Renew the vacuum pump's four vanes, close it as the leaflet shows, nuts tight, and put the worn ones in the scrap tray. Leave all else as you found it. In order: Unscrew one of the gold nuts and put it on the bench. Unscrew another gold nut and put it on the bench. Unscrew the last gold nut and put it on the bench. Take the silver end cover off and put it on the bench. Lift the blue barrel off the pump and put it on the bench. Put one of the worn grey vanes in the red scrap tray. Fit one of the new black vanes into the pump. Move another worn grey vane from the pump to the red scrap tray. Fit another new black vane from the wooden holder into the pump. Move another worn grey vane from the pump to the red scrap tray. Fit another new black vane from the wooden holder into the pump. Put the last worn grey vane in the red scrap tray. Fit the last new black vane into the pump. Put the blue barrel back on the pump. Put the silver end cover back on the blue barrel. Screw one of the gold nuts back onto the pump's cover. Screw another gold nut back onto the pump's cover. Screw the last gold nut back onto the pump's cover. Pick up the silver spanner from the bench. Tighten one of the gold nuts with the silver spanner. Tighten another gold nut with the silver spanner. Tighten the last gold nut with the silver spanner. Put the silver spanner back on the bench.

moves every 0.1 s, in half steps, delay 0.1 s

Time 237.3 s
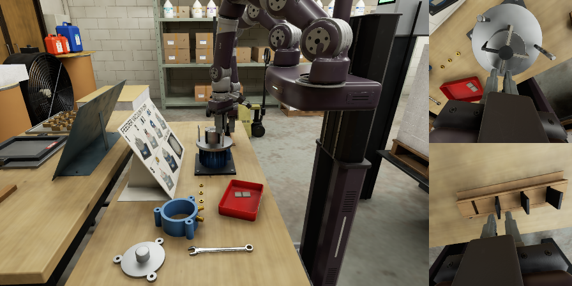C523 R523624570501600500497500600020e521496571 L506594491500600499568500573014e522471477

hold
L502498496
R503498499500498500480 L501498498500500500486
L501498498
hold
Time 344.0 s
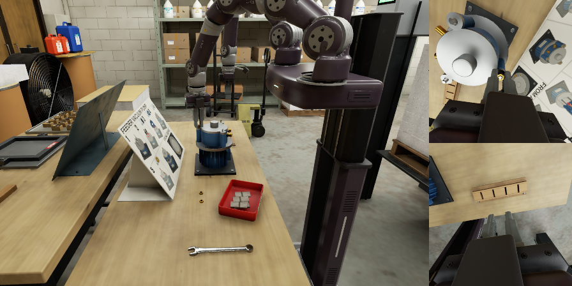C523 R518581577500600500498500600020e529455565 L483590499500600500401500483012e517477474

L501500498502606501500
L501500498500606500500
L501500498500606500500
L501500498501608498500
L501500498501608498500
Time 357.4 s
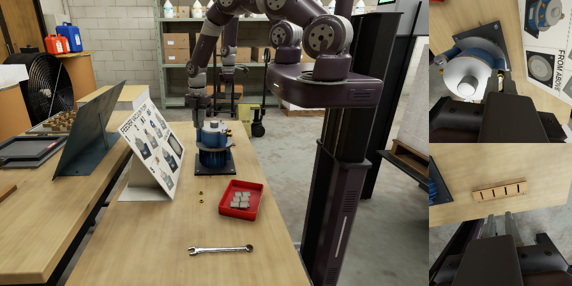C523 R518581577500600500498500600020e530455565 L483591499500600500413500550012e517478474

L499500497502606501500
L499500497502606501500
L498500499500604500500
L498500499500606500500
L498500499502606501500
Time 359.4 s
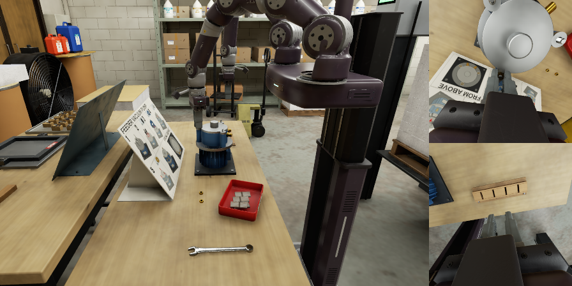C523 R518581577500600500498500600020e530455565 L483591499500600500510500400012e517478473

hold
L503500499
L503500499501502498500
hold
hold
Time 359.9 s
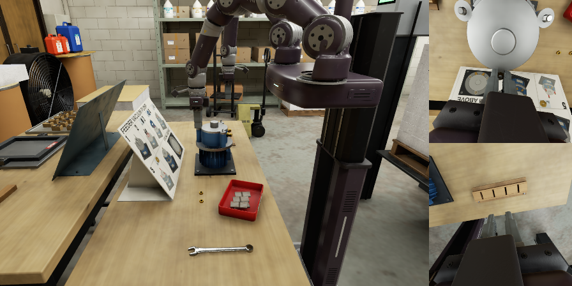C523 R518581577500600500498500600020e530455565 L483591499500600500492500400012e517478473

L503500499500502500511
hold
hold
hold
L503496499
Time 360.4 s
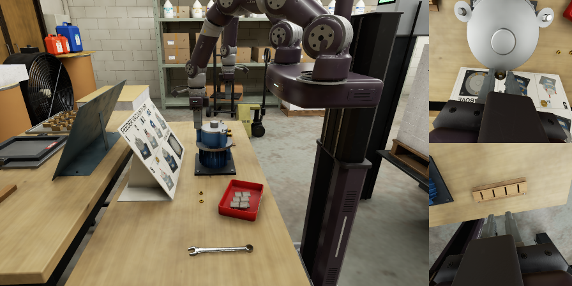C523 R518581577500600500498500600020e530455565 L483591499500600500491500400023e517478473

L504482497
L504464497
L501456498
L501460494500494500503
L504476471500466500500
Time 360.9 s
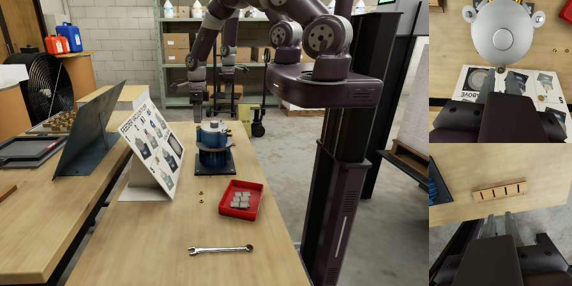C523 R518581577500600500498500600020e530455565 L483584499500600500492500400023e518474472

L506490445500436500500
L506496431500424500500
L506498431498422499500
L508500432498420499500
L507502434498420499500
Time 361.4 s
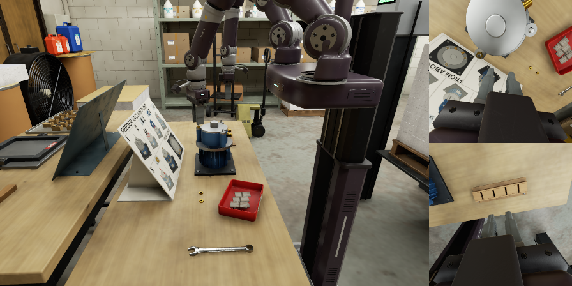C523 R518581576500600500498500600020e530455565 L484582484500600500552500415026e518467464

L507508438498422499500
L506518445497422501500
L507532450497422501500
L507542456499422502500
L505550460500422500500
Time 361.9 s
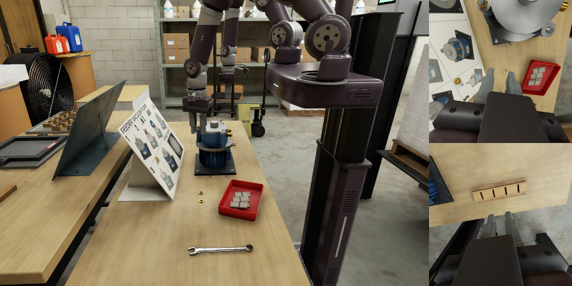C523 R518581577500600500498500600020e530455565 L485588468500600500597500474026e515467456

L503552463500422500500
Re501500498 L506554462499422502500e470540489
L506554462499422502500
L505554464500422500500
L505554464500422500500
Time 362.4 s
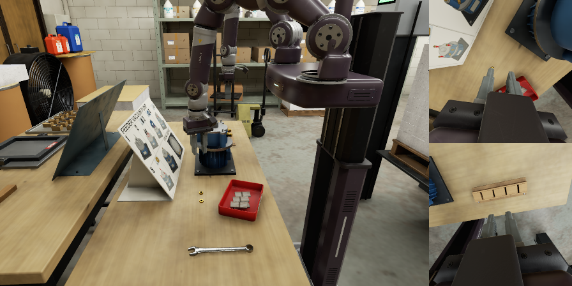C523 R518581577500600500498500600020e530455565 L486603458500600500588500547026e507478452

L506554462499422502500
L506552462499422502500
L505552464499420502500
L505552464499422502500
L504550466500430500500
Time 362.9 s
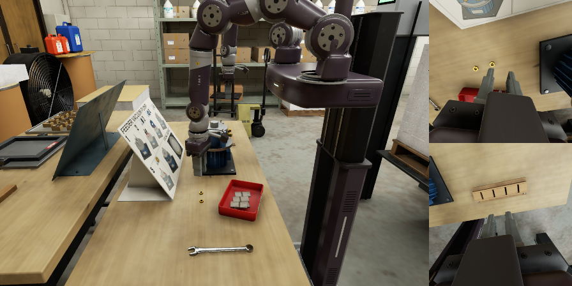C523 R518581577500600500498500600020e530455565 L486619449500600500531500595026e502492446

L505546473500442500500
L504536484499466502500
L501526494
L503512499
L503502499500500500500
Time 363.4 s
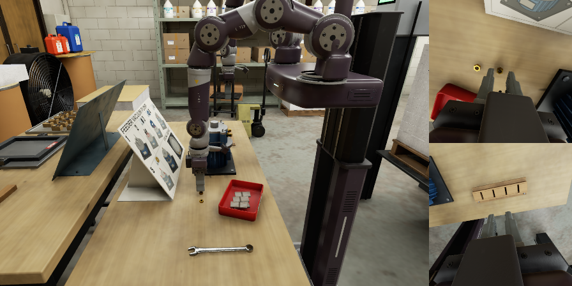C523 R518581577500600500498500600020e530455565 L487629444500600500496500600026e500503442

hold
hold
Re506502492 L502514496
L502528496500502500500
L502526496
L501516498
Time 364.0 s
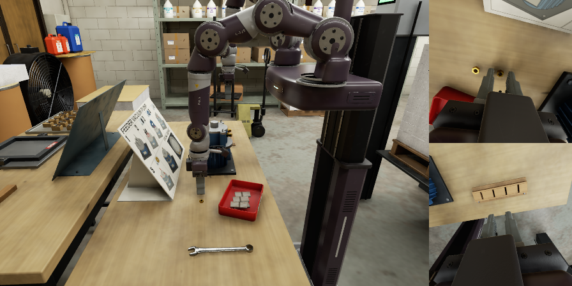C523 R518581577500600500497500600020e531456564 L487633444501600500497500600026e500507442

hold
L503502499
hold
L501500498502500501474
hold
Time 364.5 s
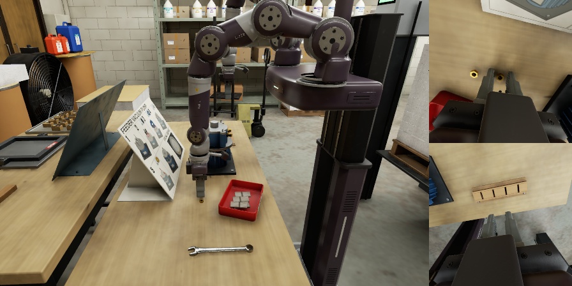C523 R518581577500600500498500600020e531456564 L487635444500600500497500600017e500509442

L501500498500500500500
hold
hold
hold
L504470502500498500500
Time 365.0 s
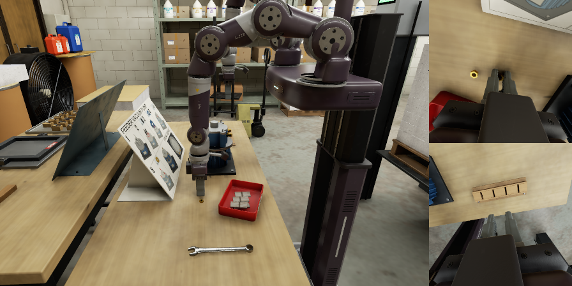C523 R518581577500600500498500600020e531456564 L487635444500600500497500600012e500509442

L504436509500494500500
L510416525500486500500
L514410539500480500500
L515408546500476500500
L516406548499474497500
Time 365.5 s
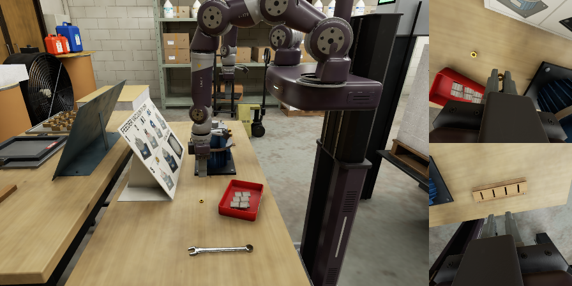C523 R518581577500600500498500600020e531456564 L489613452499600500482500598012e504488448

L516406548499474497500
L514406547501474498500
L514408547501474498500
L517412551501474498500
L520428562501474498500
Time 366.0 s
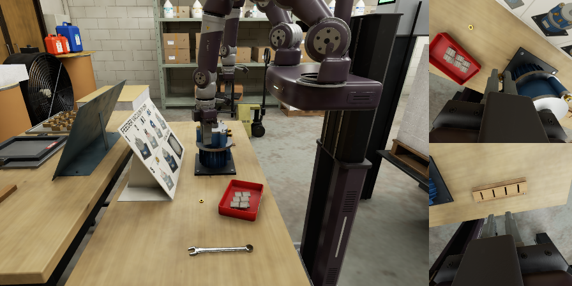C523 R518581577500600500498500600020e531456564 L492591464499600500461500592012e513470454

L522448572501474498500
L526472585500474500500
L530490596500476500500
L530498600501476498500
L530498600503474499500
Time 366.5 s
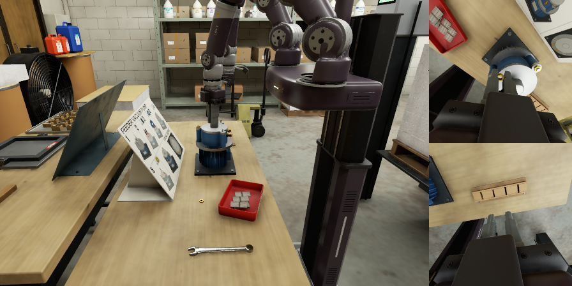C523 R518581577500600500498500600020e531456564 L499582487500600499440501580012e524462466

L532500601502474501500
L530500596502474501500
L526504578502480501500
L518510554503486499500
L509516527
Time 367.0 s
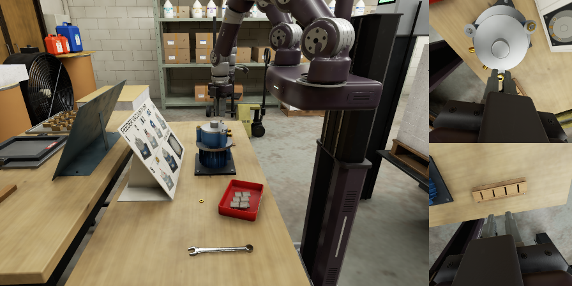C523 R518581577500600500498500600020e531456564 L506583511500600499425501566012e531468480

L504520506502498501500
L503512499
L503504499
hold
hold
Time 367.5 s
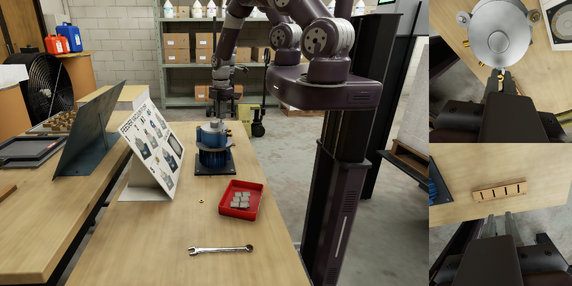C523 R518581577500600500497500600020e531456564 L506586514500600500423500564012e531471483

L501500498
L501504498
L502506496
L504506497
L504508497
L503510499
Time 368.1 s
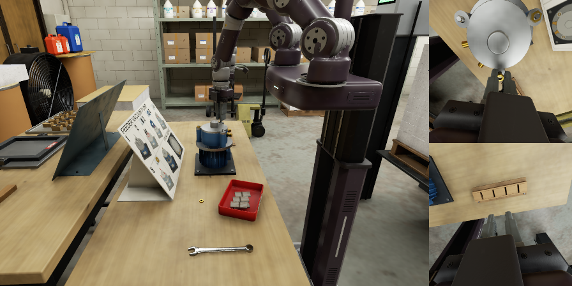C523 R518581577500600500498500600020e531456564 L506588514500600500423500564012e531473484

L501510498
L501508498
L501504498
hold
hold
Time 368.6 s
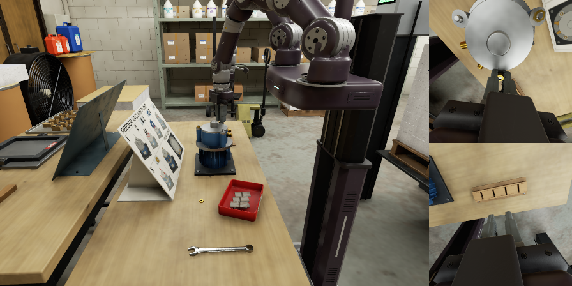C523 R518581577500600500497500600020e531456564 L506590514500600500423500564012e530474484

L501504498500544500500
L501504498501588498500
L501504498501602498500
L501504498500604500500
L501504498500606500500
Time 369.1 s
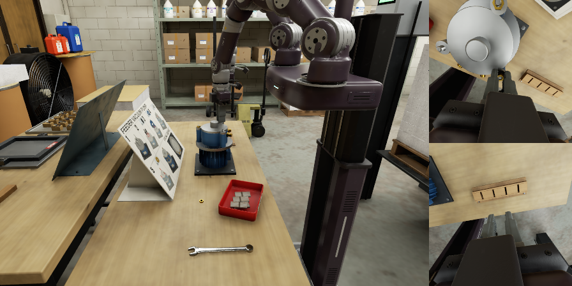C523 R518581577500600500498500600020e531456564 L506590514500600500474500597012e530474484

L502504496501606498500
L502504496501604498500
L502504496500604500500
L502504496500606500500
L502502496500606500500
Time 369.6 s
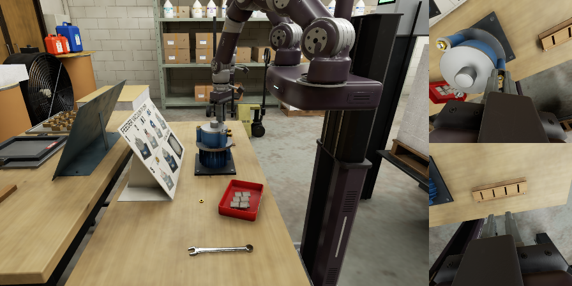C523 R518581577500600500498500600020e531456564 L506590514500600500568500574012e530474484

L502502496500604500500
L500502496500604500500
L500502496500606500500
L500502496500606500500
L500502496500604500500
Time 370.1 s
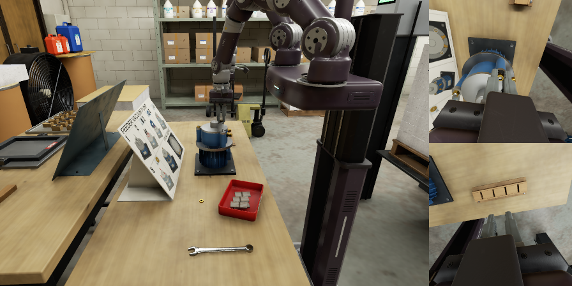C523 R518581577500600500498500600020e531456564 L507590514500600500599500483012e531474484

L498502495500604500500
L498502495500606500500
L498502495500606500500
L497502496500604500500
L497502496500604500500
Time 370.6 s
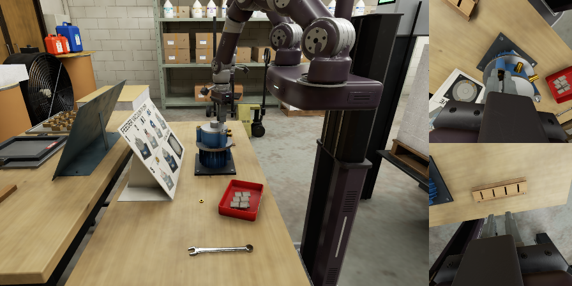C523 R518581577500600500498500600020e531456564 L507590514500600500540500408012e531474484

L497500496500606500500
L497500496500598500510
L497500496500560500508
L499500497500514500500
L501498498500460500500
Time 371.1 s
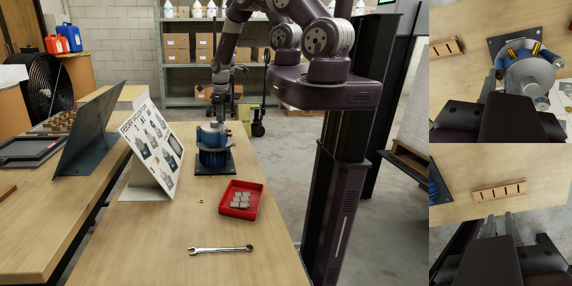C523 R518581577500600500497500600020e531456564 L506590514500600500467500406020e530475484

L504498497499416502500
L504498497499396502500
L503498499499394502500
L501498498499396502500
L503500499500396500500
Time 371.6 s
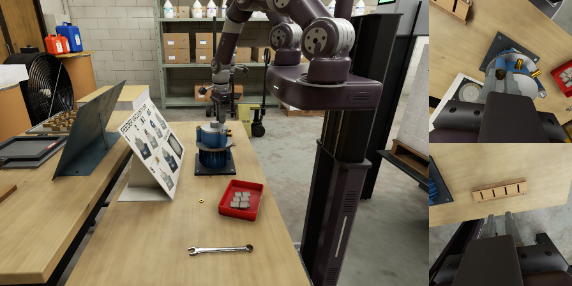C523 R518581577500600500498500600020e531456564 L506590514500600499546499411020e531475484

L504500497502394501500
L502498496499394502500
L501498498499394502500
L503498499500396500500
L503498499500396500500
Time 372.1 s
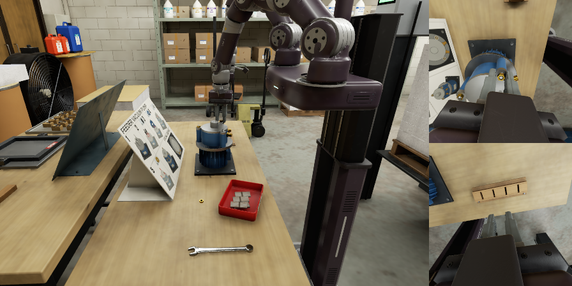C523 R518581577500600500498500600020e531456564 L506590514500600500600500492020e531475484

L501498498500394500500
L502498496500394500500
L504498497499396502500
L503498499499396502500
L503498499500396500500
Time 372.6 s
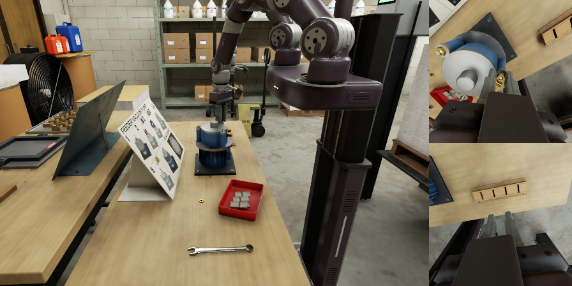C523 R518581577500600500498500600020e531456564 L506590514500600500561500580020e531475484

L501498498500394500500
L501498498499394502500
L502498496501396503500
Re500500500 L504498497502396501500e496496504
L503498499500394500500
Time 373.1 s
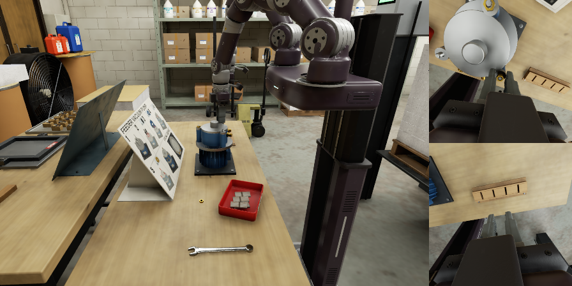C523 R518581577500600500498500600020e531456564 L506590514500600500465500594020e531475484

L501500498499394502500
L501500498499396502500
L503498499502396501500
L504498497502396501500
L502498496499402502500
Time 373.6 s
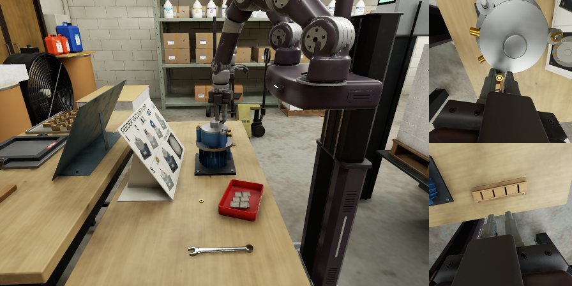C523 R518581577500600500498500600020e531456564 L506590514500600500402500521020e530474484

L501498498499438502500
L503498499500480500500
hold
L501498498500500500480
hold
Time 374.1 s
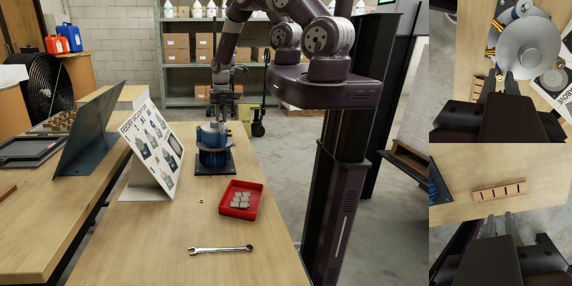C523 R518581577500600500498500600020e531456564 L506590514500600500401500484020e530474484

hold
hold
hold
hold
L499498497502546501500
L499498497502590501500
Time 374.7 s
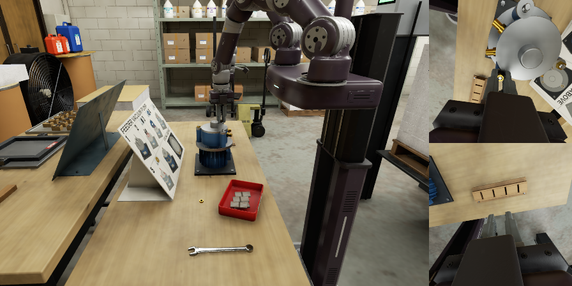C523 R518581577500600500498500600020e531456564 L507590514500600500401500488012e530474484

L499498497500604500500
L499498497500606500500
L501498498500608500500
L501498498500608500500
L501498498501606498500
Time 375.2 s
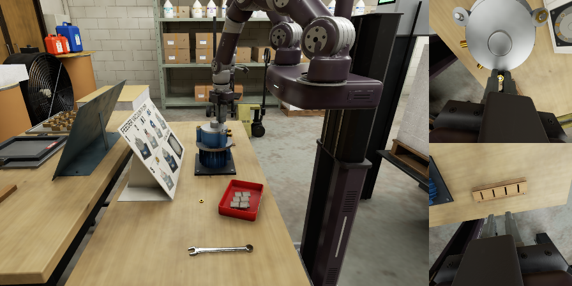C523 R518581577500600500498500600020e531456564 L507590514500600500428500570012e531474484

L501498498501604498500
L501498498500604500500
L501498498500606500500
L501498498500606500500
L499498497500604500500
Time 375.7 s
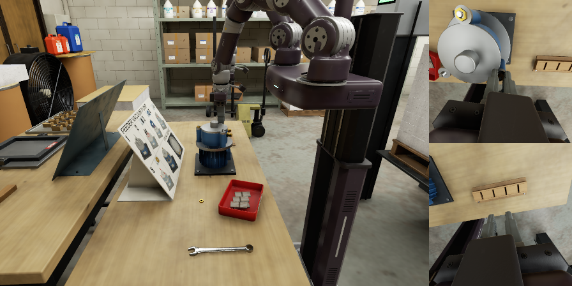C523 R518581577500600500498500600020e531456564 L507590514500600500521500598012e530475484

L500498496501604498500
L500498496501606498500
L500498496500606500500
L500498496500604500500
L500498496500604500500
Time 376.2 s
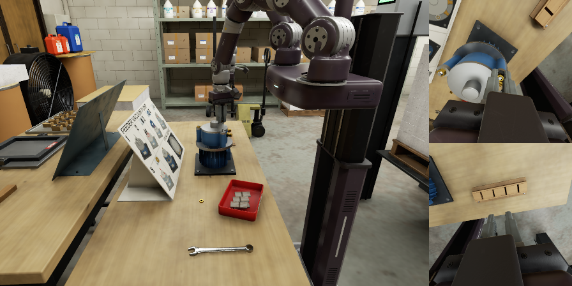C523 R518581577500600500498500600020e531456564 L507590514500600500594500534012e530475484

L500498496500606500500
L500498496500606500500
L500498496500604500500
L499498497500604500500
L499498497500606500500
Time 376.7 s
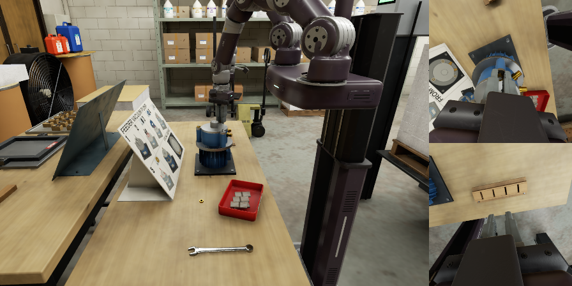C523 R518581577500600500498500600020e531456564 L507590514500600500579500439012e531475484

L499498497501606498500
L499498497501604498500
L499498497502604501500
L499496497502598501510
L499496497502560501508
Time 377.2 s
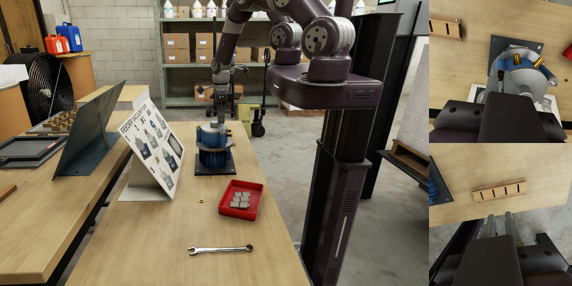C523 R518581577500600500498500600020e531456564 L507590514500600500491500400012e531475484

L499498497500520500500
hold
L504498497500492500500
L504498497500456500500
L504498497499416502500
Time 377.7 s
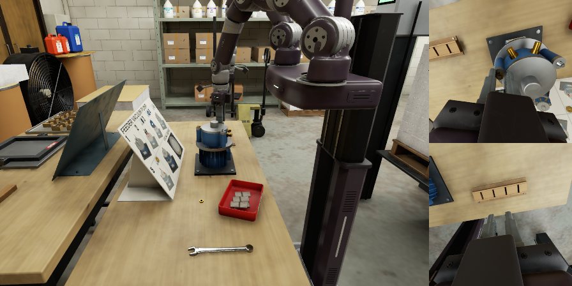C523 R518581577500600500497500600020e531456564 L506590514500600500467500406020e530475484

L501498498499398502500
L501498498499394502500
L503498499500394500500
L503498499502396501500
L502498496499396502500
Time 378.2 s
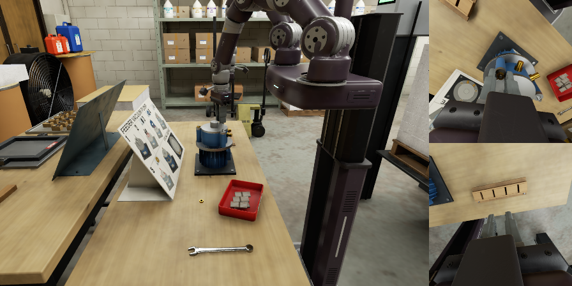C523 R518581577500600500498500600020e531456564 L506590514500600500555499416020e531475484

L502498496499394502500
L503500499500394500500
L503500499500396500500
L501498498500396500500
L501498498500394500500
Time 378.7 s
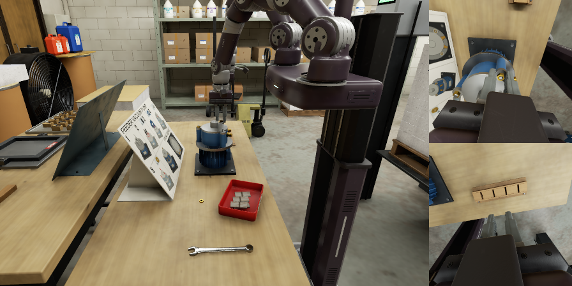C523 R518581577500600500498500600020e531456564 L506590514500600500600500501020e531475484

L504498497499394502500
L504498497499396502500
L503498499500396500500
L501498498500394500500
L501498498500394500500
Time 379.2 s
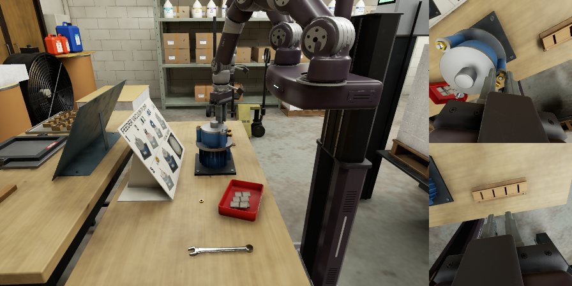C523 R518581577500600500498500600020e531456564 L506590514500600500552500585020e531475484

L501498498499396502500
L504498497499396502500
L504498497502396501500
L501498498502396501500
L501498498499394502500
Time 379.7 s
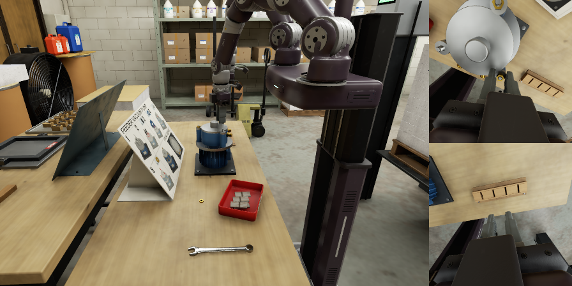C523 R518581577500600500498500600020e531456564 L506590514500600500456500590020e531475484

L503498499499394502500
L503498499500396500500
L502498496500396500500
L502498496499402502500
L503498499499440502500
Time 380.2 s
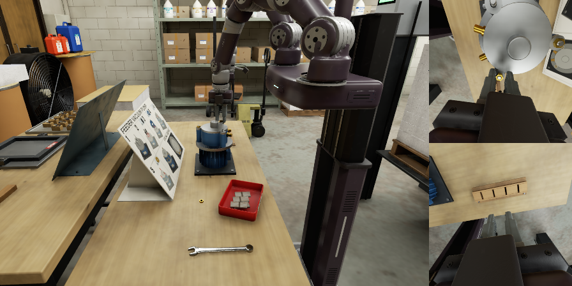C523 R518581577500600500498500600020e531456564 L506590514500600500401500511020e531475484

L503498499500480500500
hold
L502498496502500501480
hold
L501500498
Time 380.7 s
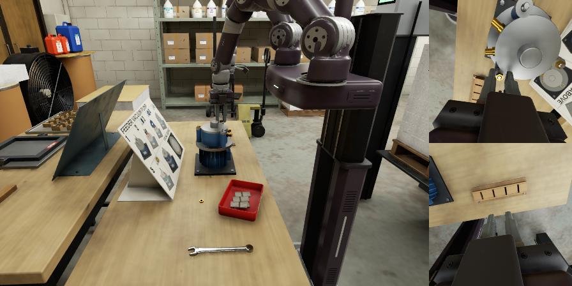C523 R518581577500600500498500600020e531456564 L506590514500600500401500484015e531475484

hold
hold
hold
L499500497500546500500
L499500497500590500500
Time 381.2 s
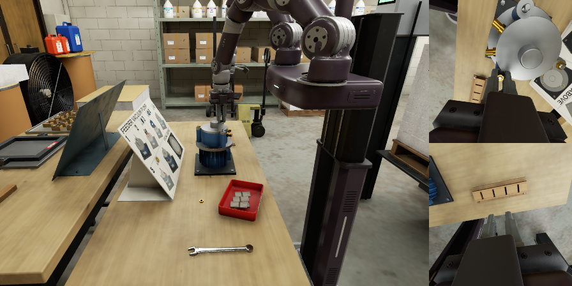C523 R518581577500600500498500600020e531456564 L507590514500600500401500488012e531475484

L499500497500604500500
L501500498500606500500
L501500498500606500500
L501500498501606498500
L501500498501606498500
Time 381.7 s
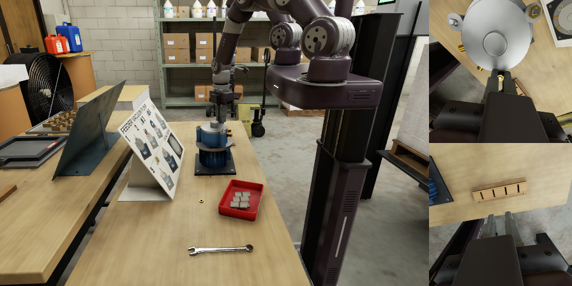C523 R518581577500600500498500600020e531456564 L506590514500600500436500577012e531475484

L501500498500604500500
L501500498500604500500
L501500498501606498500
L502500496501606498500
L502500496500604500500
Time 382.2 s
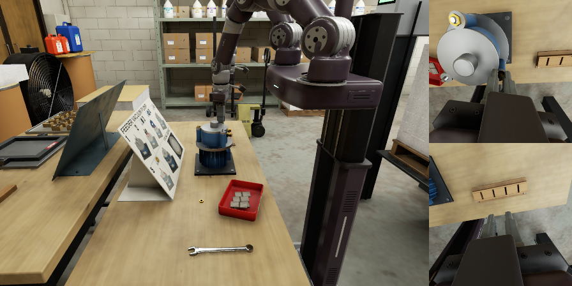C523 R518581577500600500498500600020e531456564 L506590514500600500531500595012e531475484

L502500496500604500500
L502500496500606500500
L500500496500606500500
L500500496500604500500
L500500496500604500500
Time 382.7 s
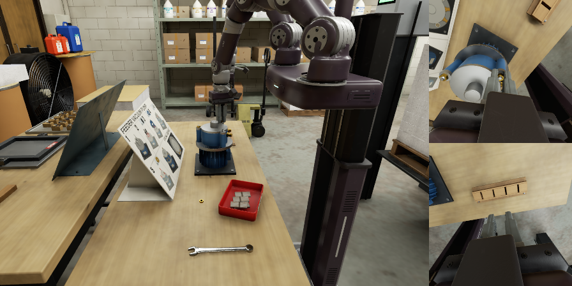C523 R518581577500600500498500600020e531456564 L507590514500600500599500515012e531475484

L500500496500606500500
L500500496500606500500
L500500496500604500500
L500500496500604500500
L500500496500604500500
